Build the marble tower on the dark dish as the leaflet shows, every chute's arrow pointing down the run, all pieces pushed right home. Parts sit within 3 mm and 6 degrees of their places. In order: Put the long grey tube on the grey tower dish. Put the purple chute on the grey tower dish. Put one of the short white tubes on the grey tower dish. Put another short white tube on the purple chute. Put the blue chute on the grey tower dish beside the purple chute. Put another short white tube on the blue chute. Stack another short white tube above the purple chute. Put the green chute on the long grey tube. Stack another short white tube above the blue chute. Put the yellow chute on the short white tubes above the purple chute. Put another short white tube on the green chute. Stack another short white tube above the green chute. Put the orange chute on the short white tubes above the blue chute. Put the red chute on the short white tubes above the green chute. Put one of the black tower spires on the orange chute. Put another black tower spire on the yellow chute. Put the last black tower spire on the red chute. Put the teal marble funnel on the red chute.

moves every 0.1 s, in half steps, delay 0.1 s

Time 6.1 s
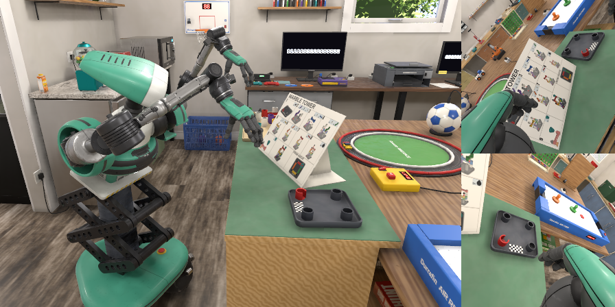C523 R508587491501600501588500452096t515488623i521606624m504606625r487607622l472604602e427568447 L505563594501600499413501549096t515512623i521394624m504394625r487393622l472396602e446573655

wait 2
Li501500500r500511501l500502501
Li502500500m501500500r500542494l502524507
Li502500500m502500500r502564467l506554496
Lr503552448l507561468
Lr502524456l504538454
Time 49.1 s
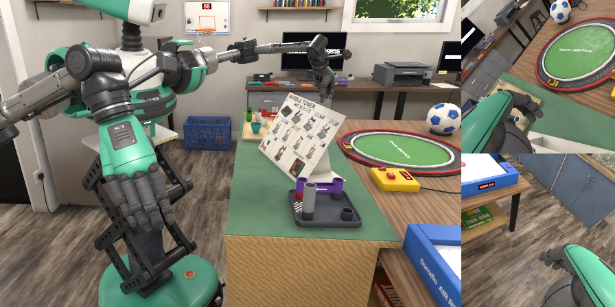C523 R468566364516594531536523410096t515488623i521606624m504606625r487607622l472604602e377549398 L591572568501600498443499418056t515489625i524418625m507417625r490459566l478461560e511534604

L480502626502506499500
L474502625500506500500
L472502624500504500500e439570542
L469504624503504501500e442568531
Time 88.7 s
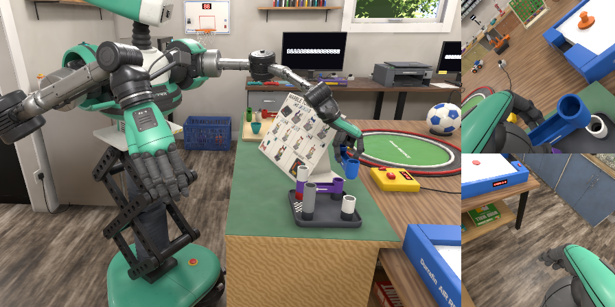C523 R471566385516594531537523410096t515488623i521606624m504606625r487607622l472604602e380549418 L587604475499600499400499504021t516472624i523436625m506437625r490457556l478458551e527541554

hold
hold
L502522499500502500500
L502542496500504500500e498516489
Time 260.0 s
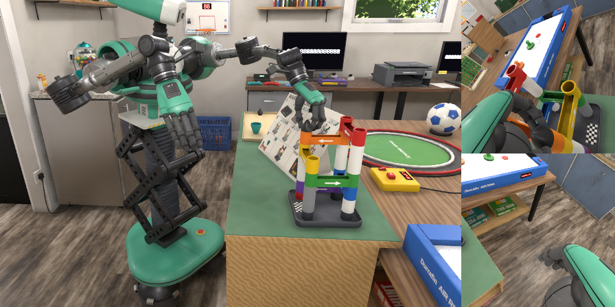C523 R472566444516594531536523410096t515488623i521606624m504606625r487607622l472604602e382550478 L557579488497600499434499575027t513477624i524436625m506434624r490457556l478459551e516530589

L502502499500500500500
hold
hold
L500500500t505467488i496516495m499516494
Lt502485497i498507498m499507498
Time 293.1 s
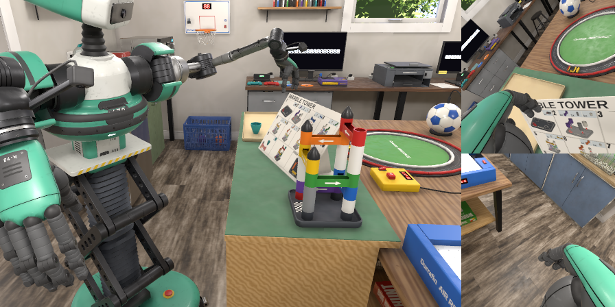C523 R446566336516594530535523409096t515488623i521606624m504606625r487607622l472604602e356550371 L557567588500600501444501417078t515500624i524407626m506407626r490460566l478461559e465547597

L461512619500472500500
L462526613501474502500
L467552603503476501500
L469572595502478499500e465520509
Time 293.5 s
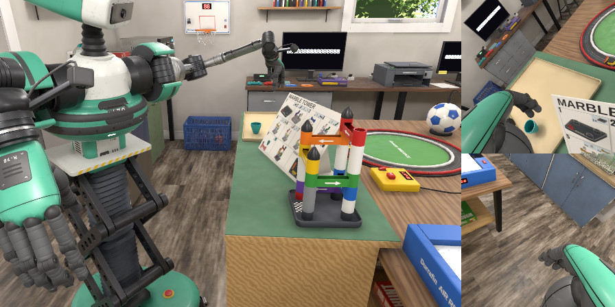C523 R446566336516594530535523409096t515488623i521606624m504606625r487607622l472604602e356550371 L548571614500600501462501408078t515500624i524407626m506406626r490460566l478461559e456549600

L471580591502480499500
L470584589500480500500
L470586589500478500500
L472584588502478499500
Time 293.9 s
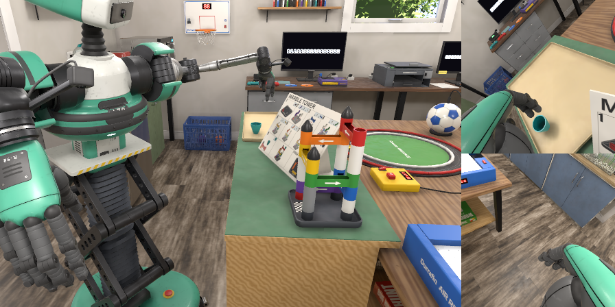C523 R446566336516594530535523409096t515488623i521606624m504606625r487607622l472604602e356549371 L542589634500600501477501403078t515500624i524407626m506406626r490460566l478461559e451552600

L472584588502480499500
L472584585502480499500
L473582582502480499500e519520492
L476572576502484499500e528522491
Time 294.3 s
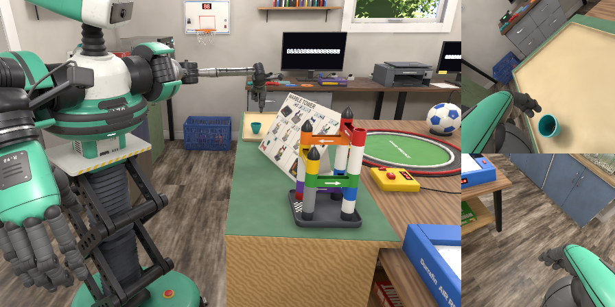C523 R446566336516594530535523409096t515488623i521606624m504606625r487607622l472604602e356550371 L535608653500600501492501400078t515500624i524407626m506406626r490460566l479461559e453555599

L481560563502486499500
L489538541502490499500
L497516517
hold
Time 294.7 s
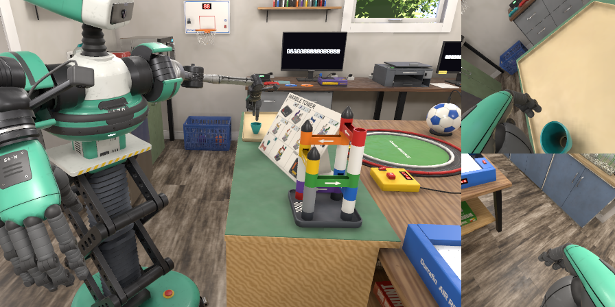C523 R446566336516594530535523409096t515488623i521606624m504606625r487607622l472604602e356550371 L531619665500600501502501400078t515500624i524407626m506406626r490460566l479461559e458558598

L502498499
hold
L501512502t500494500i500504500m500505500
L503536501499500498500t500489500i500509500m500511500
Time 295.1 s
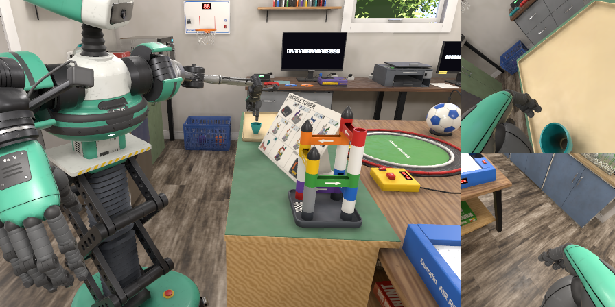C523 R446566336516594530535523409096t515488623i521606624m504606625r487607622l472604602e356550371 L531619665500600502501502400078t515500624i524407626m506407626r490460566l479461559e458558597

L504548499t500488500i500510500m500512500
L503540498t500489500i500510500m500512500
L502524499t500490500i500510500
Lt500502500i500504500m500502500
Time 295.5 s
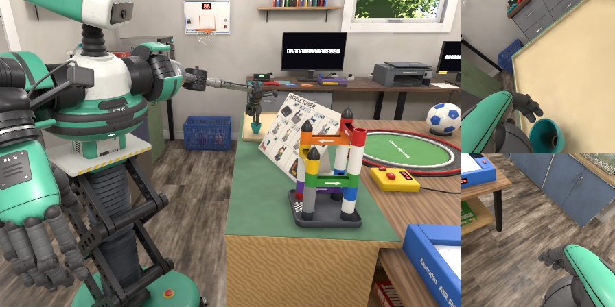C523 R446566336516594530535523409096t515488623i521606624m504606625r487607622l472604602e356550371 L532628665500600501501501400053t515488625i524419626m506420626r490460566l478461559e461560596

L498502501i500506500m500500499
Lt500486498i499507499m500508498r500500499l500500499
Lt502467493i498514497m499515496r500500497l500500498
Lt504455486i498519495m499521493l501500497
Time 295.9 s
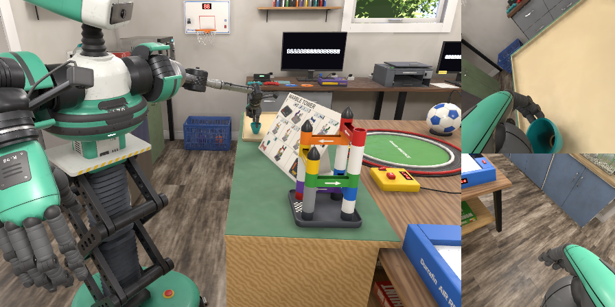C523 R446566336516594530535523409096t515488623i521606624m504606625r487607622l472604602e356550371 L532629666501600501501501400050t515488624i524423626m506422625r490460565l478461559e461561596

Lt504457487m499520494r500500497
Lt504457486i498522495m500523493r500500497l501499498
Lr500500497l500500498
Lt503459487i497521495r500500497l500500498
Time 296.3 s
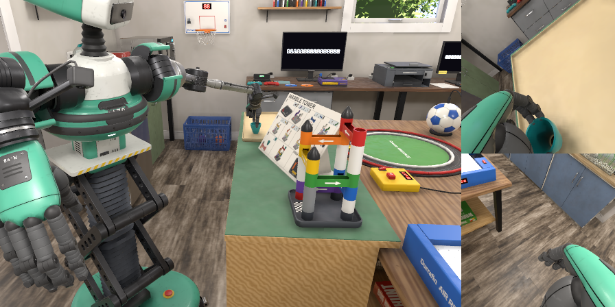C523 R446566336516594530535523409096t515488623i521606624m504606625r487607622l472604602e356550371 L532629665501600501501501400048t515486624i524424625m506422625r490460561l479460556e461561596

L497500499t503462489i497519496m500521494r500500497l500500498
Lt502466491i498517496m500518495l500499498
Lt502469493i498515497m500517496r500499498l500499498
L500500500t502472494i498514498m500516496l500499498
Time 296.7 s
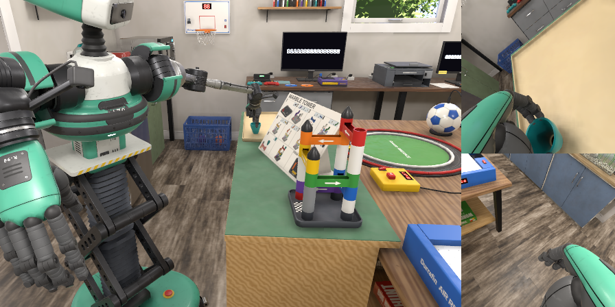C523 R446566336516594530535523409096t515488623i521606624m504606625r487607622l472604602e356550371 L532629665501600501501501400048t515486624i524423625m506422625r491460558l479460553e460561596

L500496500t501474495i498513498m500515497r499499498
L500480500t501474495r499499499l500499499
L501460497
L506434480500504500500t502470493i499514497m500516495r500498499
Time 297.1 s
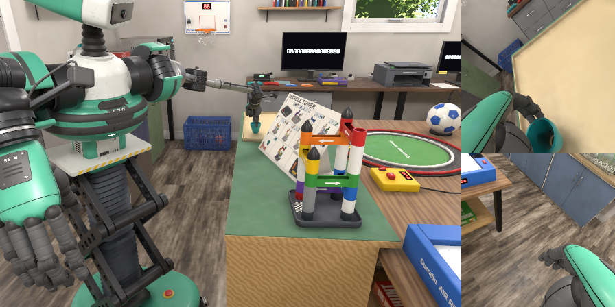C523 R446566336516594530535523409096t515488623i521606624m504606625r487607622l472604602e356550371 L532626665501600501501501400049t515487624i524424626m506422626r490459557l478458551e459559597

L510414460500510500500t502466492i498516497m500517495
L515402442500514500500t503464490i498517496m499519494
L519398430500516500500t503462489i498518496m499520494
L523398425500518500500e478484507
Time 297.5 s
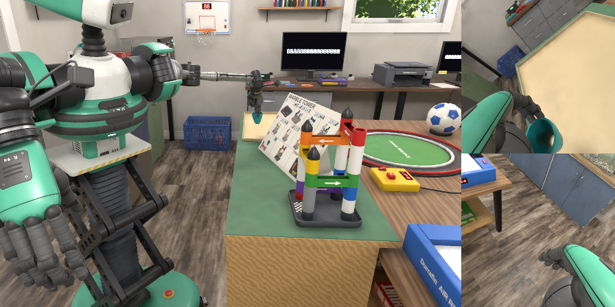C523 R446566336516594530535523409096t515488623i521606624m504606625r487607622l472604602e356550371 L534607656501600502494502400048t515486624i524424625m506422625r490457556l478458551e451554600

L522400424498520501500t503463490e489490505
L520400422498520501500t503464490i498517496m500519494
L520400422498520501500t502467492i498516497m500518495
L522400421498520501500t502469493i498514497m500517495
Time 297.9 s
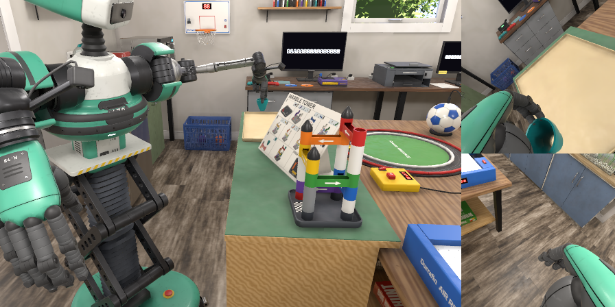C523 R446566336516594530535523409096t515488623i521606624m504606625r487607622l472604602e356550371 L539585639501600502480502402048t515486624i525424625m506422625r490457556l478458551e449550601

L523406415498520501500t502471494i498513498m500516496
L528430400500524500500t502473495i498512498m500515496
L533454387500528500500e527500494
L533468380498530501500t502473495m500514496
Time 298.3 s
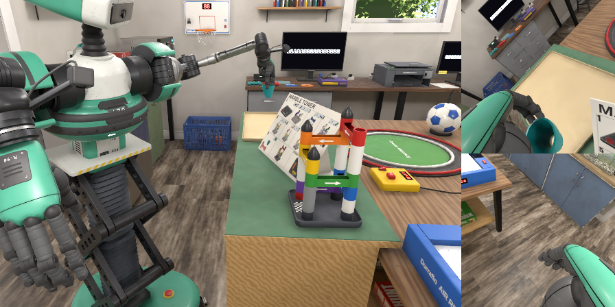C523 R446566336516594530535523409096t515488623i521606624m504606625r487607622l472604602e356550371 L544568619501600502463502407049t515487624i524424625m506422626r490457556l478458551e454548600

L534472377498530501500t502471494i498513498m500515496
L534472377498530501500t503466492i498515497m500517495
L533474380498530501500t503463490i498517496m499519494
L533474380498530501500t503462489i498518496m499520493
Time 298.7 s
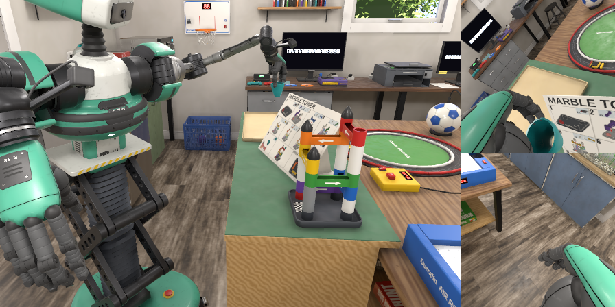C523 R446566336516594530535523409096t515488623i521606624m504606625r487607622l472604602e356550371 L552562592501600501444502417049t515487624i524424626m506422625r490457556l478458551e463545597

L532474378500530500500
L534476377500530500500
L534478377497530499500t503463490i498517496m500519494
L533478380497530499500t503465491m500518494
